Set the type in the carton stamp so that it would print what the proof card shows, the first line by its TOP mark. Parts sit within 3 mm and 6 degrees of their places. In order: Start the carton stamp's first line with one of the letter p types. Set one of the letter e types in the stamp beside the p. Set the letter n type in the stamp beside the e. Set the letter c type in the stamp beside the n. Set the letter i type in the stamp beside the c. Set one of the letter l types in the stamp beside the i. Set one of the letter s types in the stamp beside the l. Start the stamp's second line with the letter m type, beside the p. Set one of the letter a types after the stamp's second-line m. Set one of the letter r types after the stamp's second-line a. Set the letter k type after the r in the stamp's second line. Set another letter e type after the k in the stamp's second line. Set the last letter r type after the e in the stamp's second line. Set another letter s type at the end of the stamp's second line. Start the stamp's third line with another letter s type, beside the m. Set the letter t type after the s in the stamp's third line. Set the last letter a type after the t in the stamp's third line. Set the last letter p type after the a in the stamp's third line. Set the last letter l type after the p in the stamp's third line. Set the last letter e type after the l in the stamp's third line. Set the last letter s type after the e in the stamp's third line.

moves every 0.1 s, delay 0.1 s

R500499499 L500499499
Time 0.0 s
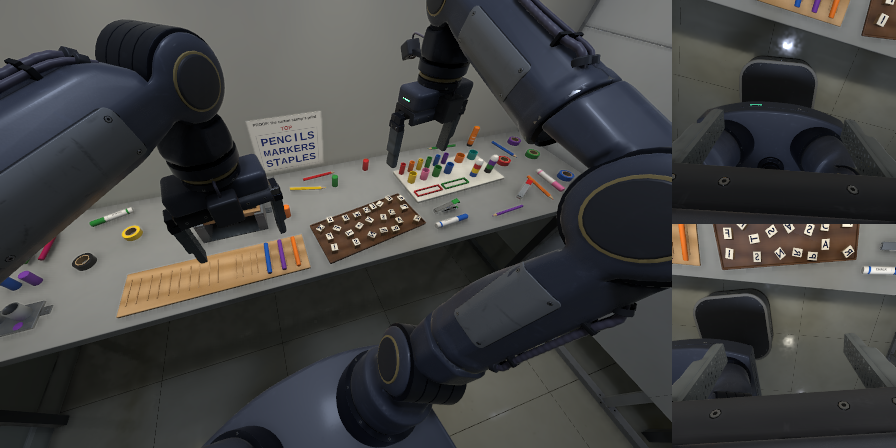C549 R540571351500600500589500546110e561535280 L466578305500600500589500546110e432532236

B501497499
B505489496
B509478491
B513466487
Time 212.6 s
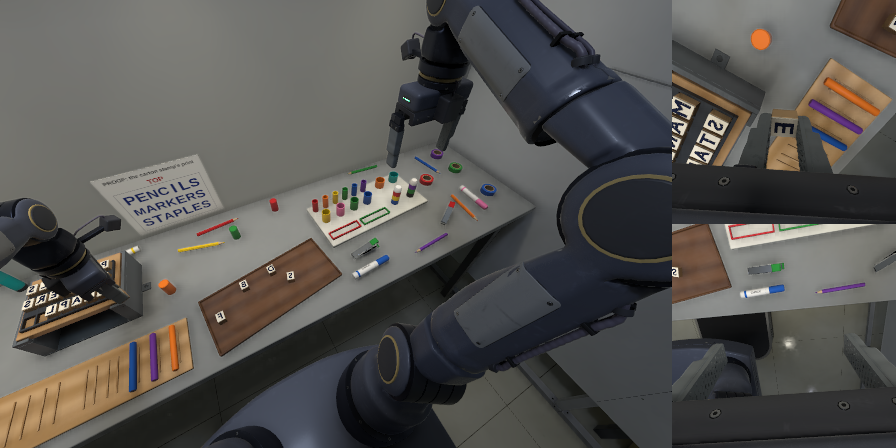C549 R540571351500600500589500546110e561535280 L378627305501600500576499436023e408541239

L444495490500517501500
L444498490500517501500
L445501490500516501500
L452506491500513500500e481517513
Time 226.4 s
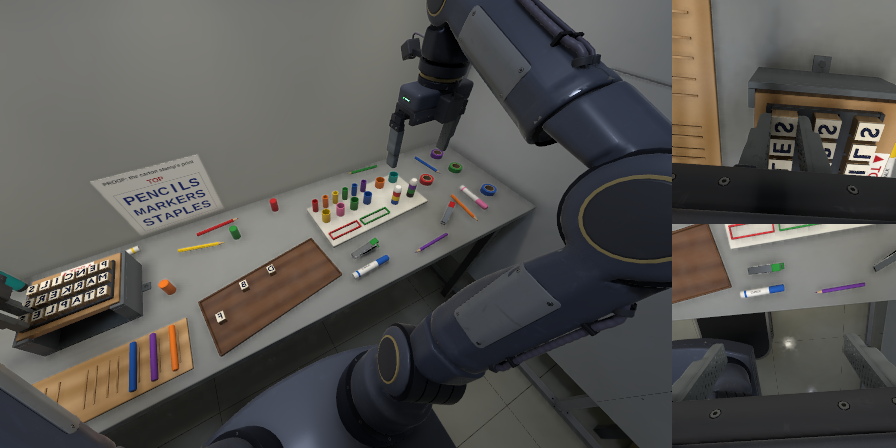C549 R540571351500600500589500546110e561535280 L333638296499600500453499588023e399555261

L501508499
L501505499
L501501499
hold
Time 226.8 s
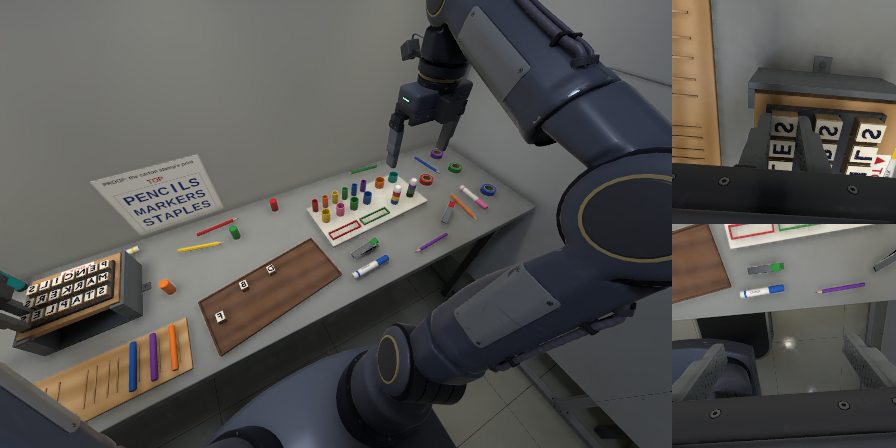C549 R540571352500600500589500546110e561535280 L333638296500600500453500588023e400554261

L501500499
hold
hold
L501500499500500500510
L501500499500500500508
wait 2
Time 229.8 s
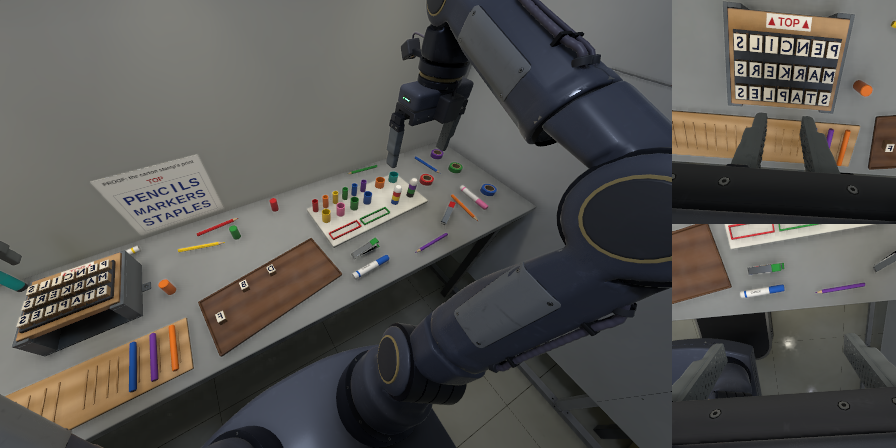C549 R540571351500600500589500546110e561535280 L347601308500600500589500546031e404548255

hold
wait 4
L500500498500500501540
L500500499500500501540
L501499499500500500540
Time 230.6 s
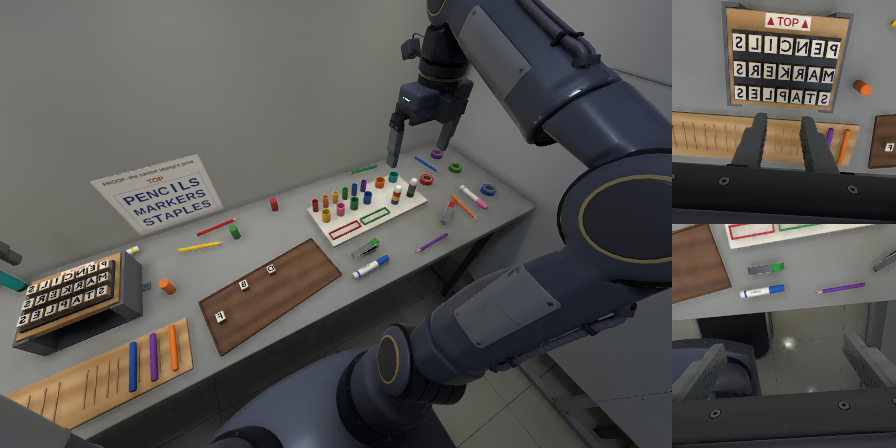C549 R540571351500600500589500546110e561535280 L347601308500600500589500546031e404548254

L501499499500500500540
L500499499500500500540
L500499499500500500540
L501499499500500500535
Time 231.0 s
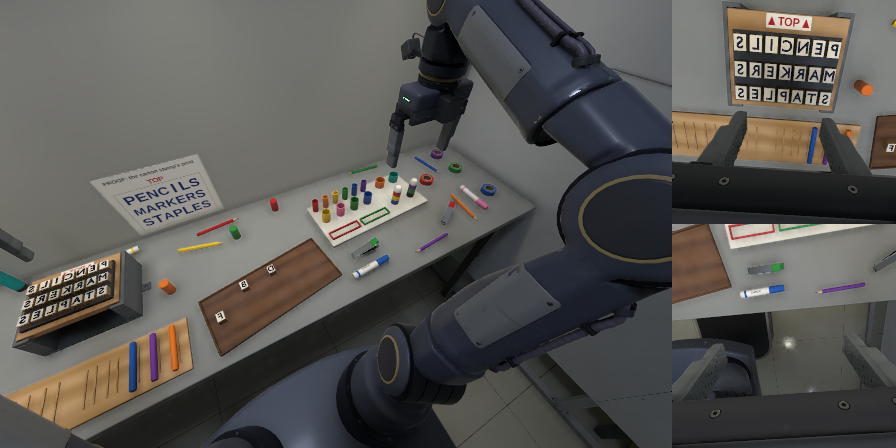C549 R540571351500600500589500546110e561535280 L347601308500600500589500546082e404548255

hold
hold
hold
hold
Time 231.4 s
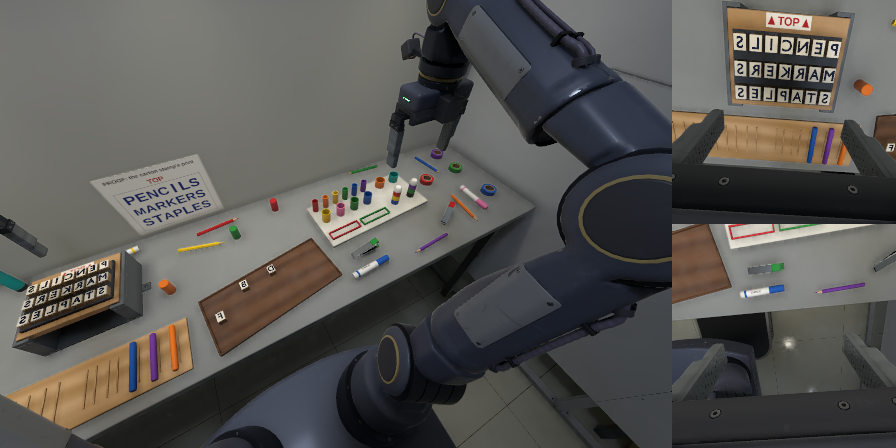C549 R540571351500600500589500546110e561535280 L347601308500600500589500546110e404548255

hold
hold
hold
hold
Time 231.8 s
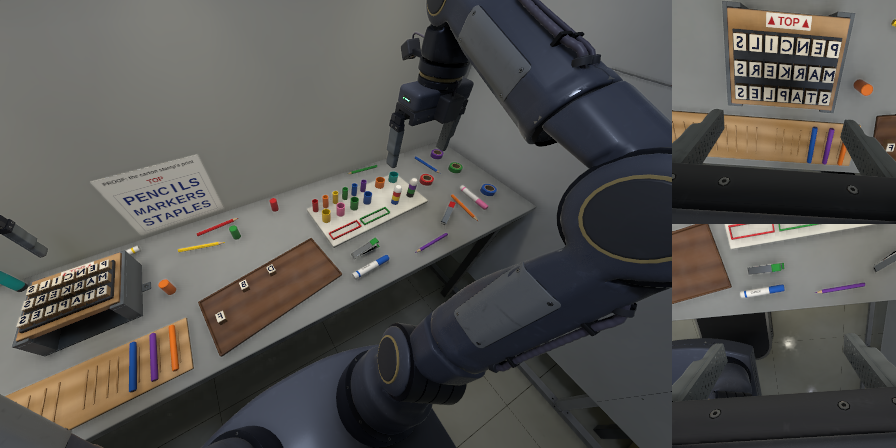C549 R540571351500600500589500546110e561535280 L347601308500600500589500546110e404548255

hold
hold
hold
hold
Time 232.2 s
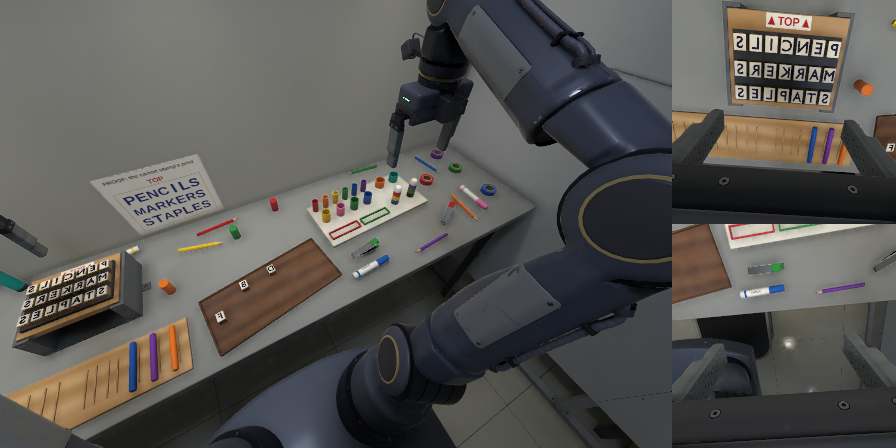C549 R540571351500600500589500546110e561535280 L347601308500600500589500546110e404548255

done
